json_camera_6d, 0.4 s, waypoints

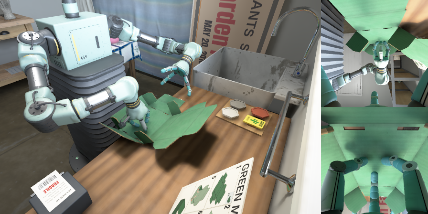R -82 83 843, 18 64 75, -43 -63 65, 34, tips 0 -24 146, 22 13 145, -22 13 146. L 48 -111 948, -55 82 -15, 84 54 -9, 142, tips 0 109 127, 96 -56 128, -96 -55 128. Base. Camera 1362, 0 -80 -60
{"right": {"position": [-0.082, 0.083, 0.843], "rotation": [-0.884, 0.437, -0.166, -0.432, -0.630, 0.646], "gripper": 0.034, "thumb": [0.000, -0.024, 0.146], "index": [0.022, 0.013, 0.145], "middle": [-0.022, 0.013, 0.146]}, "left": {"position": [0.048, -0.111, 0.948], "rotation": [-0.007, 0.173, 0.985, 0.836, 0.542, -0.089], "gripper": 0.142, "thumb": [0.000, 0.109, 0.127], "index": [0.096, -0.056, 0.128], "middle": [-0.096, -0.055, 0.128]}, "base": [0.000, 0.000, 0.000]}

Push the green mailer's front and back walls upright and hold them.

{"right": {"position": [-0.088, 0.098, 0.858], "rotation": [-0.890, 0.425, -0.165, -0.427, -0.650, 0.629], "gripper": 0.067, "thumb": [0.000, -0.039, 0.150], "index": [0.049, 0.032, 0.150], "middle": [-0.022, 0.013, 0.147]}, "left": {"position": [0.030, -0.038, 0.912], "rotation": [-0.034, 0.267, 0.963, 0.778, 0.612, -0.143], "gripper": 0.142, "thumb": [0.000, 0.110, 0.127], "index": [0.095, -0.055, 0.128], "middle": [-0.095, -0.055, 0.129]}, "base": [0.000, 0.000, 0.000]}
